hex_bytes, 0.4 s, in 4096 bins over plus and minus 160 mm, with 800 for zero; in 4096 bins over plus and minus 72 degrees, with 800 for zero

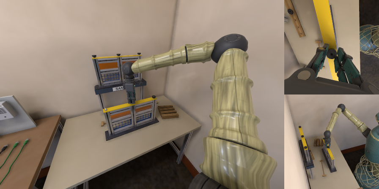R -76 388 593, 3 100 0, -6 0 -100, 28. Base. Head -31 30. Camera 679, 0 50 87, 100 0 0

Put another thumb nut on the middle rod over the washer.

8067FD8337FE7FE840D24800800800800800
